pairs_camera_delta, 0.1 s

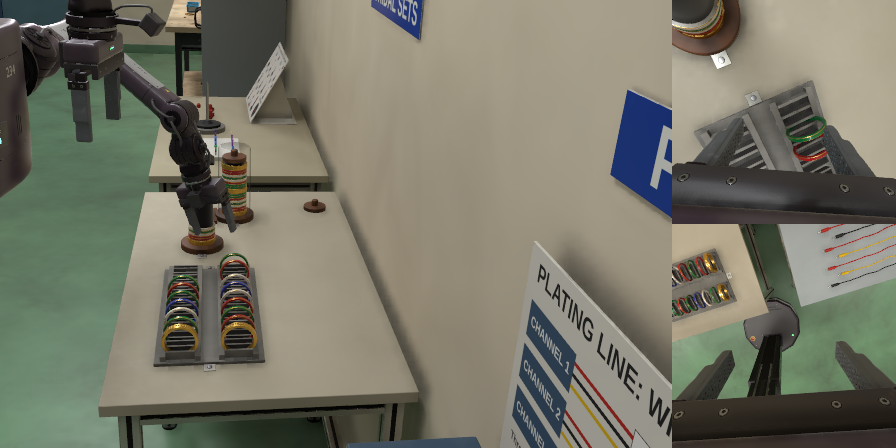R -340 -147 1104, -5 92 39, -6 38 -92, 110. L -293 10 1855, 23 87 43, 93 -7 -35, 86. Base. Camera 858, 5 -92 -39

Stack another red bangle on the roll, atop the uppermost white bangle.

R: position x=+0 y=+0 z=+0 rotation rx=+0.1 ry=+0.0 rz=+0.0 | L: position x=+17 y=+10 z=-18 rotation rx=-6.8 ry=-6.6 rz=+1.7 | base forward=+0 left=+0 turn_left=+0.0
